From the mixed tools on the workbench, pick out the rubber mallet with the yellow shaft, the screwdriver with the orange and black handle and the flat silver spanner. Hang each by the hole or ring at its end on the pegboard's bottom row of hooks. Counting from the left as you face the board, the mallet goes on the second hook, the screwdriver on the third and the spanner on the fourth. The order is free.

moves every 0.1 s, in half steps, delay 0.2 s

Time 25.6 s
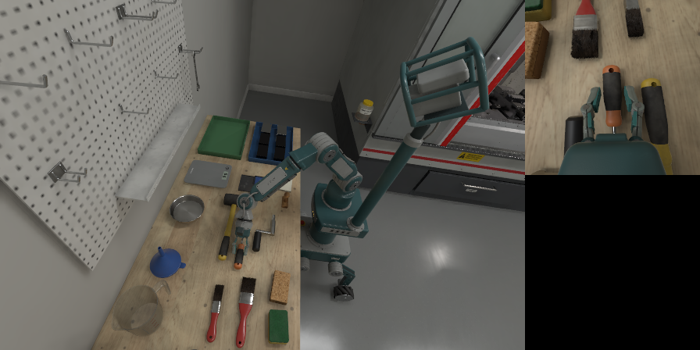C546 R502725361492568427401500511033

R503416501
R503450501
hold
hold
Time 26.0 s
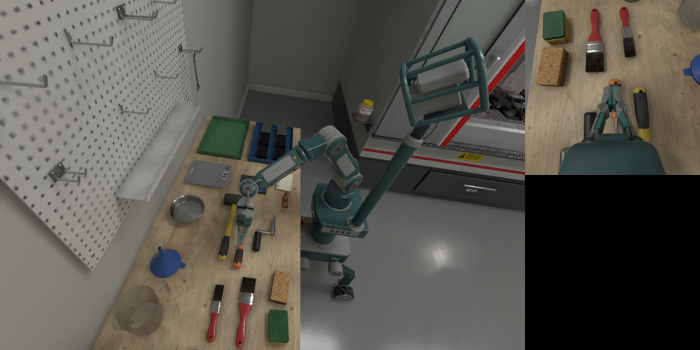C546 R502707361492568427401500511000

R501510502500498500540
R499526503500496500540
R498546501500496500540
R498558501500494500540
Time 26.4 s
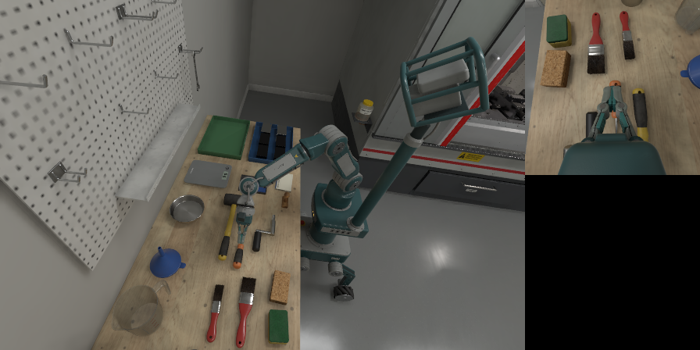C546 R502708360493568427401500510000

R496564502500494500500
R496564502498494501500
R498552501499494503500
R499536503500496500500
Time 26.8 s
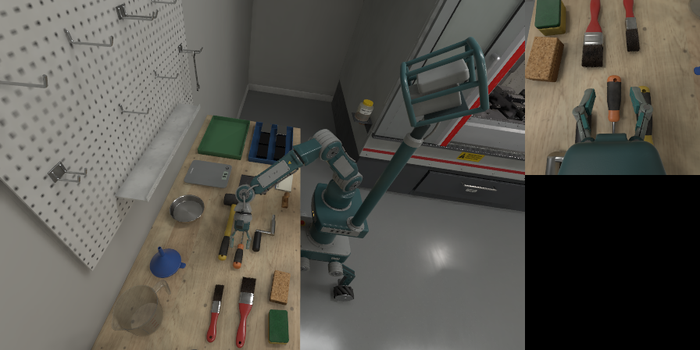C546 R501720360496568427400501506049

R501516502500498500500
hold
hold
hold
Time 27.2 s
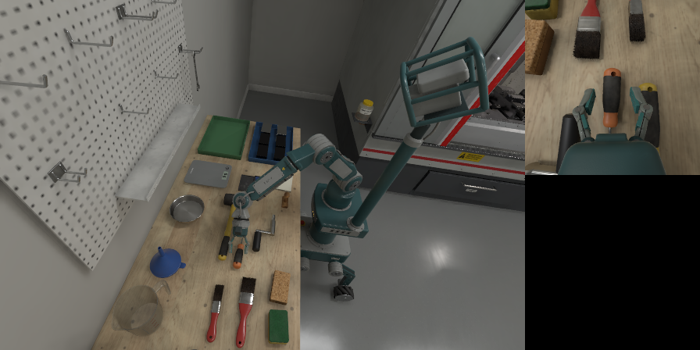C546 R500729360498568427400500503049

R504502503500504500500
R505512502500510500500
R505520502500510500500
R505526502500508500500
R504528500500506500500
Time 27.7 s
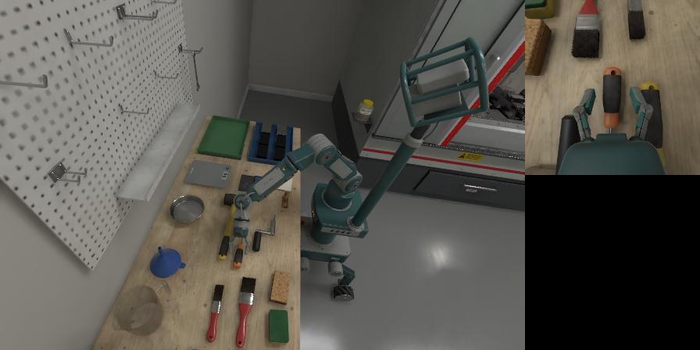C546 R501731360495568427400500507049

R503526501
R503520501
R502514504
hold
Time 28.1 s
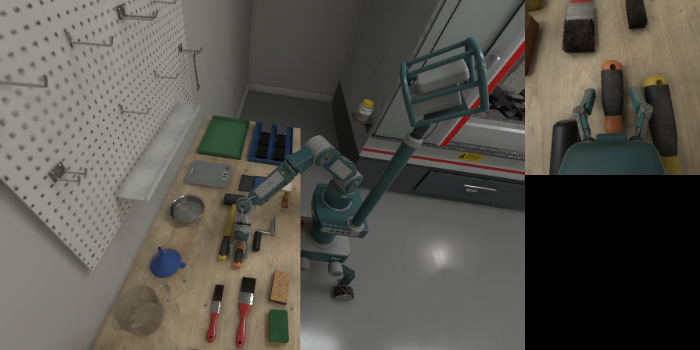C546 R501738360492568427401500511049

R501498502
hold
hold
hold
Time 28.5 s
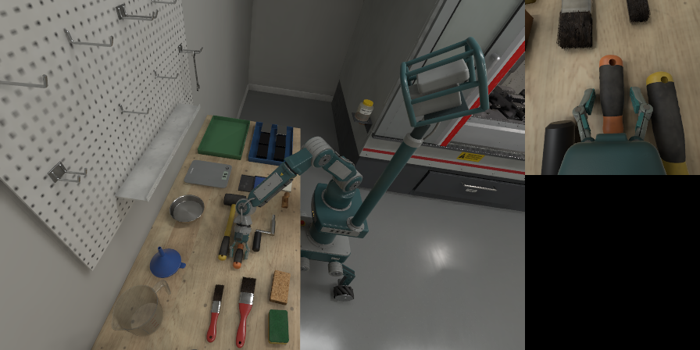C546 R501739360492568427401500511049

hold
R503496501500500500460
R503496501500500500460
R503496501500500500460
R504500503500500500460
hold
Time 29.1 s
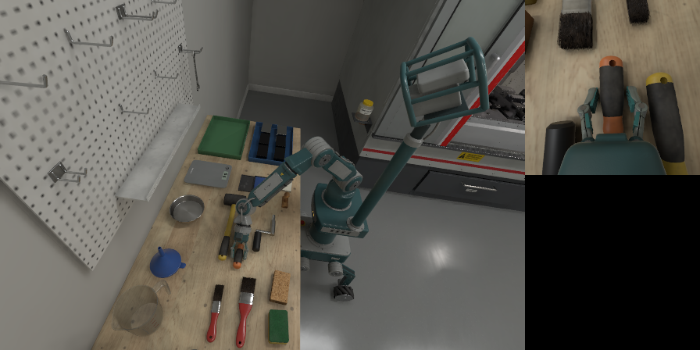C546 R501739360492568427401500511032

hold
R503496501
R503486501
R503466501
R502442504
R502422504
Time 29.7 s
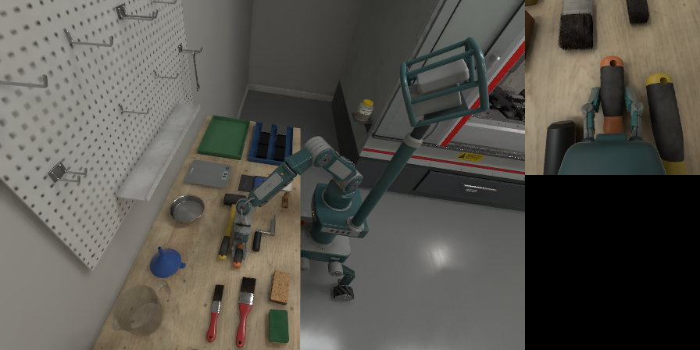C546 R501738360492568427401501511032

R503408501
R503402501
R503404501
R503416501
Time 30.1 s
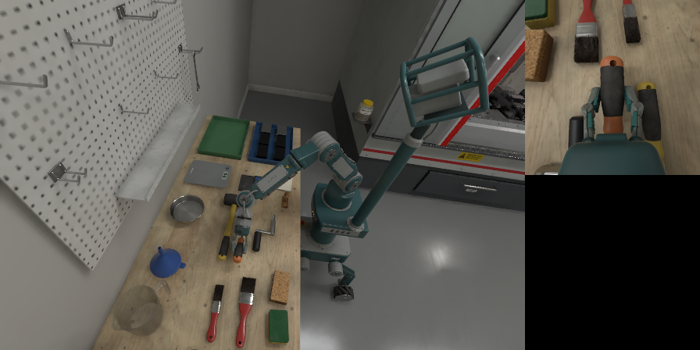C546 R501721360492568427401500511032

R503436501
R503458501
hold
R501492502
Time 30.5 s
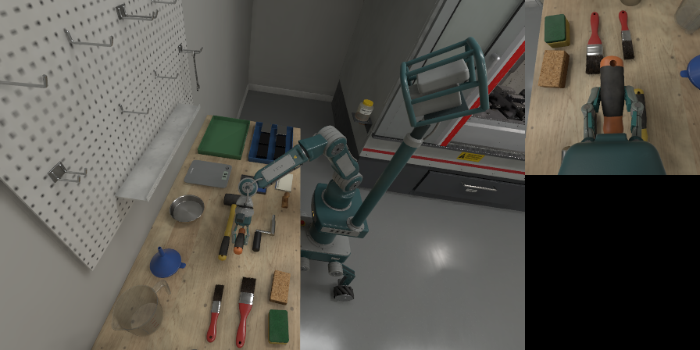C546 R501706360492568427401500511032

hold
hold
B500503500
B501512500
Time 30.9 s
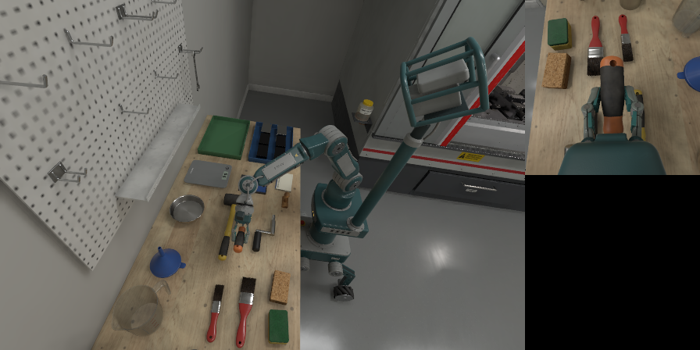C546 R501705360492568427401500511032

B502526500
B503540500
B503551501
B504558501
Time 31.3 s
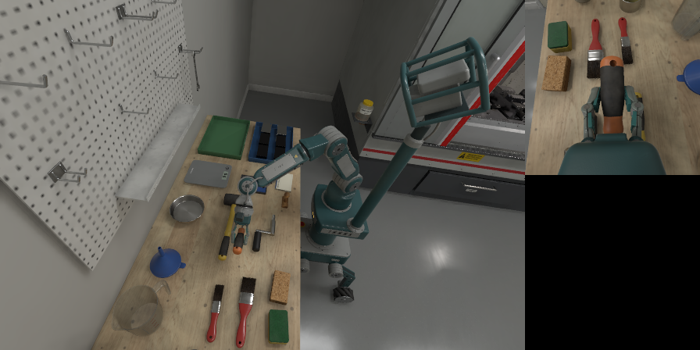C546 R500704357492568427401500511032

B504562501
B504563501
B504560501
B504555500
